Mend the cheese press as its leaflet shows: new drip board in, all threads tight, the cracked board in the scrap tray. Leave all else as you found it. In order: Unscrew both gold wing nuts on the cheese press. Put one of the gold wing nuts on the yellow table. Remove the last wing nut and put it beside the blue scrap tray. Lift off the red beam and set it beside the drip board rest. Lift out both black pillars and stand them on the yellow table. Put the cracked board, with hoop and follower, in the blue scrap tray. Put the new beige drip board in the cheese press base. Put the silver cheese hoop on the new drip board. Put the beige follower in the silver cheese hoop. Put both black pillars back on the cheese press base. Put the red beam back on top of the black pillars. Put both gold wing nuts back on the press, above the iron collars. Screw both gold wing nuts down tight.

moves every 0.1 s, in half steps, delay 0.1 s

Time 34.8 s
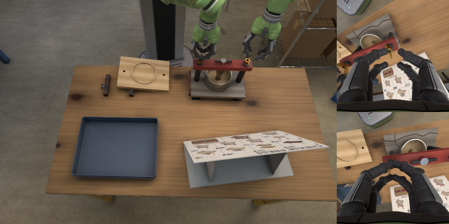C565 R530684399501600500600499495000t518495646i518505646m482504645r482494645e481644455 L579681397494599488590500456020t518518646i518482647m482481647r482518647e559646473

R497488503500454500500 L487500501519504491500
R496490505500464500500t500509495i500486493m500488494r500513493 L489498504516502494500i500501500m500501500r500499500
R496494505500482500500t500502499i500497498m500498499r500503499 L494496504
Rt500501499i500498499m500500499r500502499 L497498503501500498500
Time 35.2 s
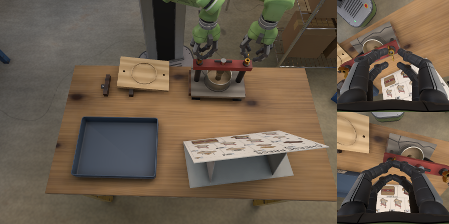C565 R530682399501600500597499524000t518494646i518505646m482504645r482493645e481642455 L577681398499600500589501454019t518518646i518483647m482482647r482518647e557641469

Ri500499499r500502499e501480498
Re501480498
Rt500502499m500498500 L499498502
Re502490496
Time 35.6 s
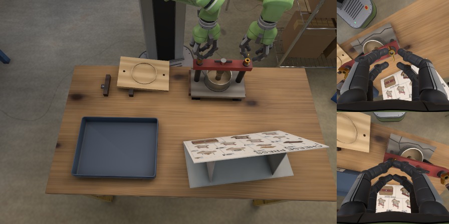C565 R530682399500600500597500525000t518493646i518507646m482506645r482493646e481641456 L577681398500600500589500454018t518518646i518483647m482483647r482517647e557642469

Ri500497499
hold
hold
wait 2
Rm500497499r500503499 L498500499
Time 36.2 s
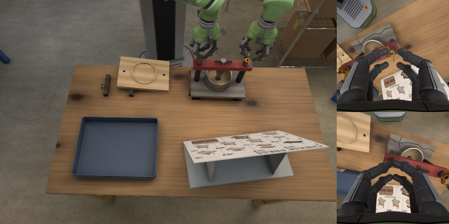C565 R530682399500600500597500524000t518493646i518507646m482506646r482493646e481640456 L577681398500600500589500454018t518518646i518483647m482483647r482517647e557642469

R499496502
hold
hold
hold
L495506502500482500500
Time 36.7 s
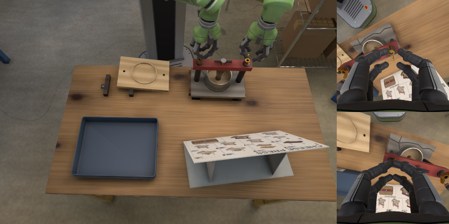C565 R530682399501600500597500524000t518493646i518507646m482506646r482493646e481640456 L577682397500600500589500454018t518518646i518483647m482483647r482517647e557642469

L492514503500464500500
L493518501500458500500
Ri500496499 L495520502500460500500
Rm500497499 L495528502500474500500
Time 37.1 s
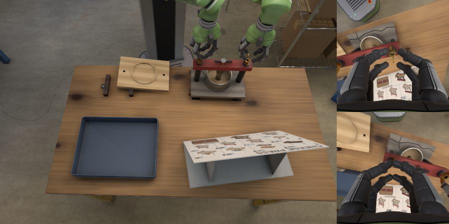C565 R530682399501600500597500524000t518493646i518507646m482506646r482493646e481640456 L576685397500600500597500477018t518518646i518483647m482483647r482517647e557646469

Rt500503499r500504499 L497532501
L497520501
Rt500503499 L499504502
hold
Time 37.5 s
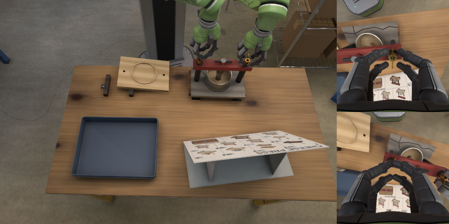C565 R530682399501600500597500524000t518493646i518506646m482506646r482493646e481640456 L576690397500600500599500485018t518518646i518483647m482483647r482517647e557649469

hold
Lt500495500i500505500m500506500r500495500
hold
Lt500495500i500506500m500506500r500495500
Lt500495500i500506500m500506500r500494500
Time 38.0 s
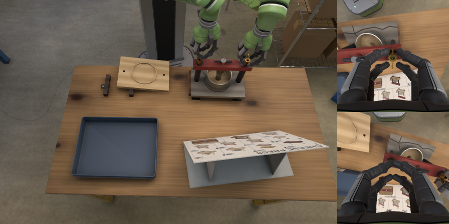C565 R530682399501600500597500524000t518493646i518506646m482506646r482493646e481640456 L576690397500600500599500485010t518513647i518487647m482487647r482514647e557649469

Ri500497498 Lt500495500i500506500m500506500r500495500
Lt500495500i500506500m500506500r500494500
Lt500495500i500501499m500502499r500494499
Lt500497499i500506498m500506498r500495498
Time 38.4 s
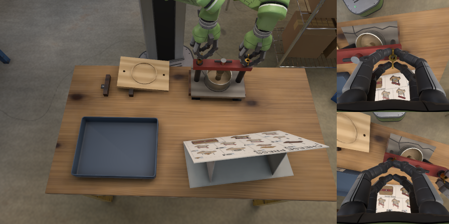C565 R530682399501600500597500524000t518493646i518506646m482506646r482493646e481640456 L576690397500600500599500485002t518509647i518491647m482491648r482509647e557649469

Rt500502499 Lt500493496i500513494m500513494r500488494
Lt500489493i500521489m500521489r500482490
Lt500487493i500521489m500521489r500481490
hold
